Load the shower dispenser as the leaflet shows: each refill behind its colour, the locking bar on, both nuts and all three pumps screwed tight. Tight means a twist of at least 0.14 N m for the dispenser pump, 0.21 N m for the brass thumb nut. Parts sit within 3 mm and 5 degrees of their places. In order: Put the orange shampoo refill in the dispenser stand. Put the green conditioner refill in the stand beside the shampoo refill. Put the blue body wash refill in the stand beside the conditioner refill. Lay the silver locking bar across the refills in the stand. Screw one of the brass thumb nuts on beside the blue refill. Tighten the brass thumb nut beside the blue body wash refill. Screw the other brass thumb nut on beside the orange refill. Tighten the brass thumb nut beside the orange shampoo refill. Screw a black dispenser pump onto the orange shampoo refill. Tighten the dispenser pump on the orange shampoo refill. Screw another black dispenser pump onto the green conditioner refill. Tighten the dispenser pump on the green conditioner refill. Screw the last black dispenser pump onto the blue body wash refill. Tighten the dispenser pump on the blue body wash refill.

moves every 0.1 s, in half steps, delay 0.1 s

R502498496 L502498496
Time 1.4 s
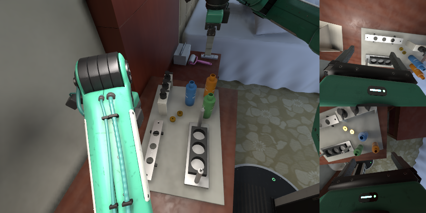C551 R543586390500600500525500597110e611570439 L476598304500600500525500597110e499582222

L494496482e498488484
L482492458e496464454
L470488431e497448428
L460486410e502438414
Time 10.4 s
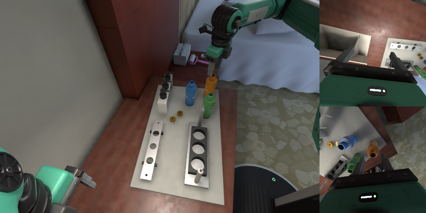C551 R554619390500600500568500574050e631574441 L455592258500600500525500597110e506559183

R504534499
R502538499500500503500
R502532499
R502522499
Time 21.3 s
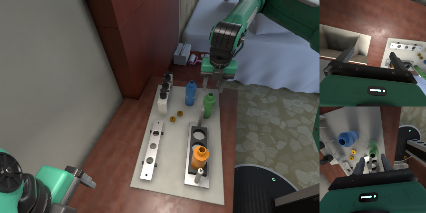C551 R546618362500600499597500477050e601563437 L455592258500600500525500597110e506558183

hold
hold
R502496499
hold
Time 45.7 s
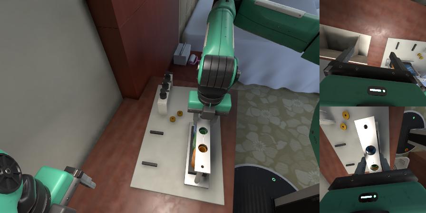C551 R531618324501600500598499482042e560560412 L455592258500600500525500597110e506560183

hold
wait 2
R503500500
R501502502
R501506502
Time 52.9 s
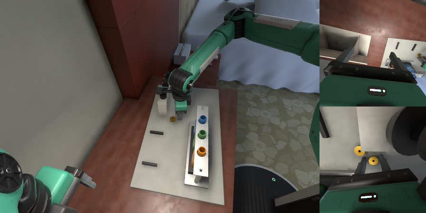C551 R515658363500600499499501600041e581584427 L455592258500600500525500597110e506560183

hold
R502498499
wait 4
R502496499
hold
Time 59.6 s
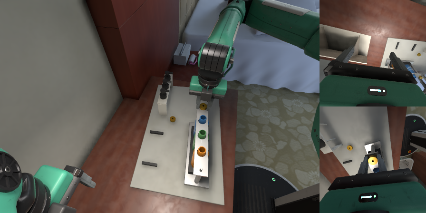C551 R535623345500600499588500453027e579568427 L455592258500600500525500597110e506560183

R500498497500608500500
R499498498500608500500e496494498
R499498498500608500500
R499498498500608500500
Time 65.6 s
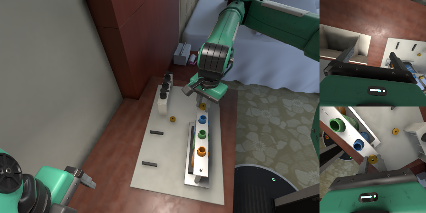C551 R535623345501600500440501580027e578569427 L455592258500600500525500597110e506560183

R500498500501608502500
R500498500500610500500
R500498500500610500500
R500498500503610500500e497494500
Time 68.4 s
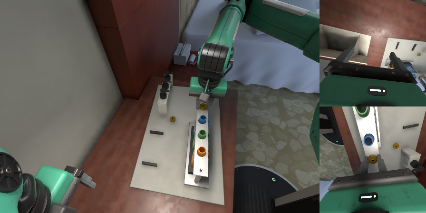C551 R535623345501600500402501521027e578566427 L455592258500600500525500597110e506560183

hold
R502496499500500500510
hold
hold
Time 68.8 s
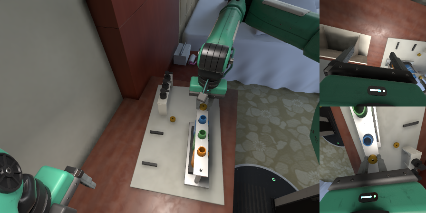C551 R535623345501600500402501522037e578566427 L455592258500600500525500597110e506560183

hold
R503498500500492500500
R503498500500454500500
R503500500500412500500e499496498
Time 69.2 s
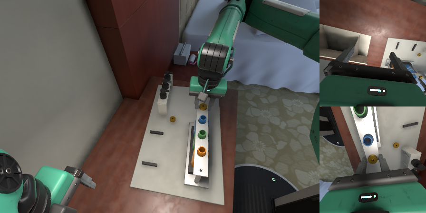C551 R535622345501600500401501515037e578566427 L455592258500600500525500597110e506560183

R502500499500396500500
R502498499500394500500
R502498499500392500500
R503498500498392501500e500502500
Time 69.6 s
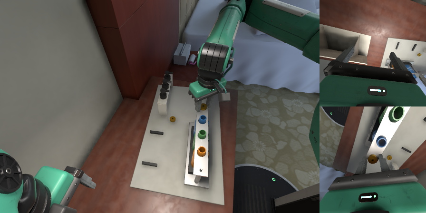C551 R535622345501600500420501440037e578566427 L455592258500600500525500597110e506561183

R503498500498394501500
R503500500500394500500
R502502499500392500500
R499498498500392500500
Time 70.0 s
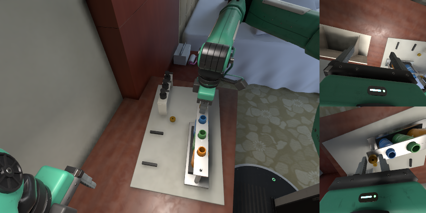C551 R535623345501600500489500401037e578567427 L455592258500600500525500597110e506559183

R502498499500394500500e500498500
R503498500498394501500
R503496500498392501500
R502496499500392500500e497500500
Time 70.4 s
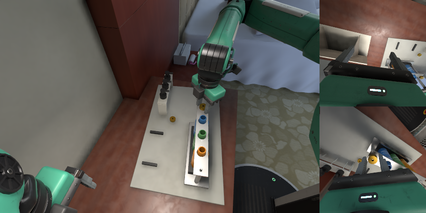C551 R535622345501600499565499424037e579567427 L455592258500600500525500597110e506561183

R502500499500392500500
R502500499500394500500
R503500500500394500500e500500500
R502498499500392500500
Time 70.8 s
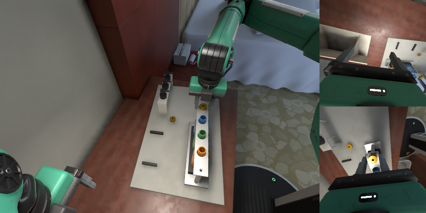C551 R535623345501600500600499497037e578567427 L455592258500600500525500597110e506560183

R502496499500392500500
R503498500500394500500
R503500500500394500500e498504501
R502498499499392498500
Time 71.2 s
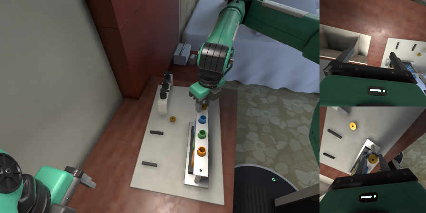C551 R535623345501600500571500571037e578568427 L455592258500600500525500597110e506560183

R502498499500392500500
R503502500500394500500e499502498 Le500504503
R501498502500394500500
R502496499500392500500
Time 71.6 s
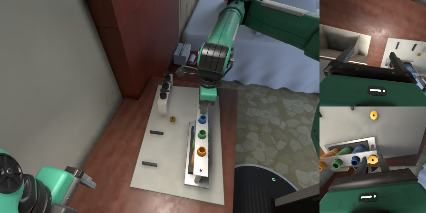C551 R535623345501600500496500600037e578568427 L455592258500600500525500597110e506559183

R502498499500392500500
R503500500500400500500e499500498 Le500502503
R503498500500440500500
R502498499500480500500
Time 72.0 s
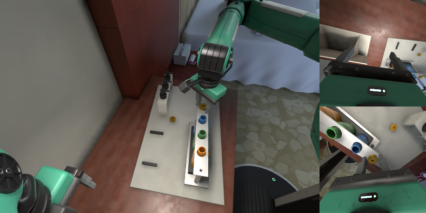C551 R535623345501600500429501570037e578568427 L455592258500600500525500597110e506559183

R502498499
R503498500500500500463
R503498500
hold
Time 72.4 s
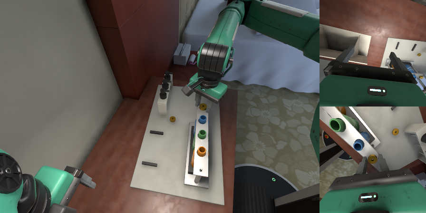C551 R535622345501600500426501567027e578569427 L455592258500600500525500597110e506559183

hold
R500498500500508500500
R500498500500546500500
R502498499501586502500
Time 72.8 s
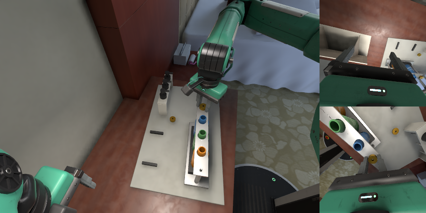C551 R535622345501600500437501578027e578569427 L455592258500600500525500597110e506559183

R502498499501604502500e497498500
R502498499500608500500
R502498499500608500500
R500498500500606500500e499496498 Le500502503
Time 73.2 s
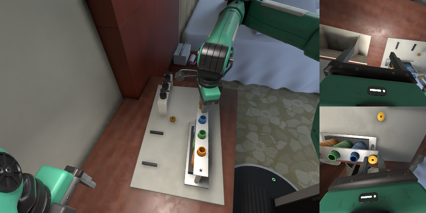C551 R535622345501600499513501599027e578569427 L455592258500600500525500597110e506559183

R500498500500606500500 Le497506507
R500498500502608499500
R500498500502608499500
R502498499501608502500e497496500
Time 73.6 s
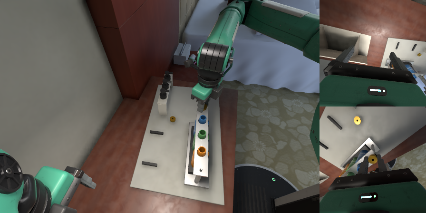C551 R535622345501600499581500558027e578569427 L455592258500600500525500597110e506560183

R502498499501608502500 Le498504504
R502498499502606499500e497496500
R500498500500606500500
R502498499500608500500
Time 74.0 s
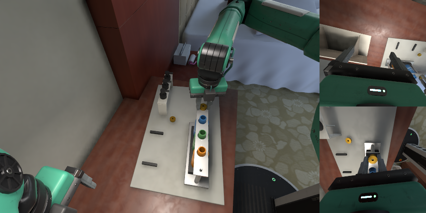C551 R535622345501600499598499481027e578568427 L455592258500600500525500597110e506559183

R500498500500608500500e499496498
R500498500500608500500
R502498499502608499500
R502498499502606499500
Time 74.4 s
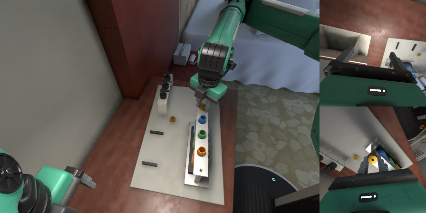C551 R535623345501600499552499415027e578567427 L455592258500600500525500597110e506559183

R500498500500606500500e499494498
R500498500501608502500
R500498500501608502500
R500498500501608502500
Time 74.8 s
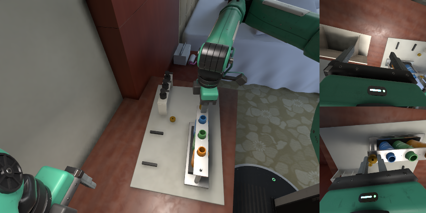C551 R535623345501600499473499404027e578567427 L455592258500600500525500597110e506560183

R500498500503608500500e496492498
R502498499502606499500
R502498499502606499500
R502498499500608500500
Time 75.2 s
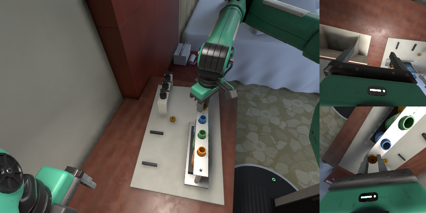C551 R535623345501600499411500454027e578566427 L455592258500600500525500597110e506561183

R502498499502608499500
R502498499502600499500e496492498
R502498499500562500500
hold
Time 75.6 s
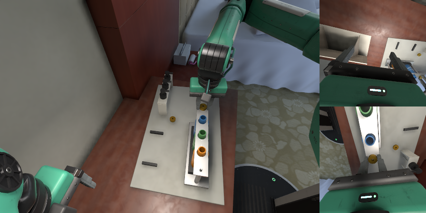C551 R535623345501600500402501520027e578565427 L455592258500600500525500597110e506560183

hold
R500498500500500500500
R500498500500500500510
hold
hold
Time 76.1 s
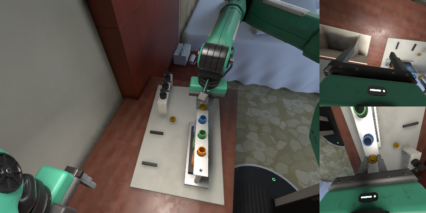C551 R535623345501600500402501521036e578565427 L455592258500600500525500597110e506560183

R503498500
R504498499500492500500
R504498499500454500500
R502498499500414500500
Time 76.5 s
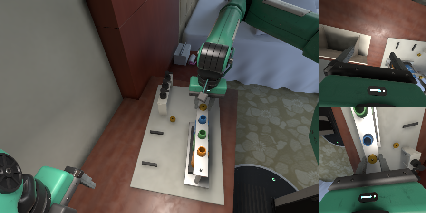C551 R535622345501600500401501514037e578565427 L455592258500600500525500597110e506560183

R502498499500396500500
R502498499500394500500e497502500
R503498500500394500500
R503500500498392501500
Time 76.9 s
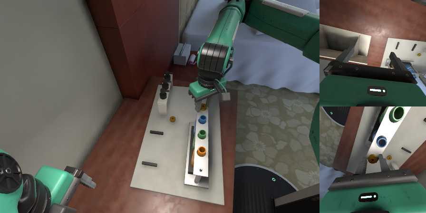C551 R535622345501600500420501440037e578566427 L455592258500600500525500597110e506559183

R503500500498392501500
R502498499500392500500e499498498
R502498499500394500500
R502498499500394500500
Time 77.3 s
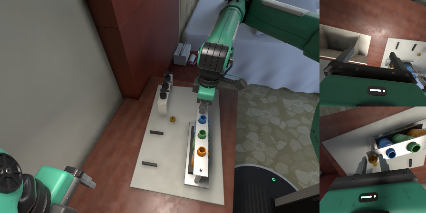C551 R535623345501600500490500401037e578567427 L455592258500600500525500597110e506561183

R502496499498392501500e500500500
R503500500498392501500
R503500500500394500500
R502500499500394500500
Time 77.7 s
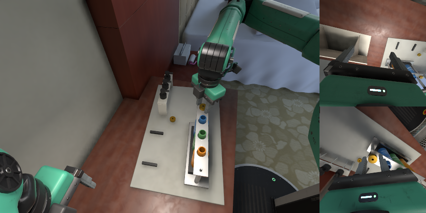C551 R535622345501600499566499425037e578568427 L455592258500600500525500597110e506561183

R500498500500392500500e497502500
R502498499500392500500
R503498498498394501500
R503500500500394500500
